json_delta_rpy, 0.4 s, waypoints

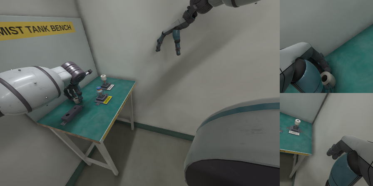R 517 -658 1104, 0 0 -100, 100 0 0, 119, tips 21 -14 152, 30 130 154, 6 130 155. L 877 -145 828, 0 0 -100, -92 -39 0, 31, tips 22 -34 153, 34 -84 154, 9 -85 154. Base. Camera 232 -65 1251, 52 -60 -61, -75 -66 0

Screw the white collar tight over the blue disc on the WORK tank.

{"left": {"position": {"x": 0.0, "y": 0.0, "z": 7.1}, "grip": 0.14, "thumb": {"thumb_x": 1.0, "thumb_y": -11.2, "thumb_z": -3.0}, "index": {"index_x": -1.0, "index_y": 6.2, "index_z": -1.1}, "middle": {"middle_x": 0.2, "middle_y": 5.9, "middle_z": -2.0}}, "base": {"forward": 0.1, "left": 0.0, "turn_left": 0.0}}
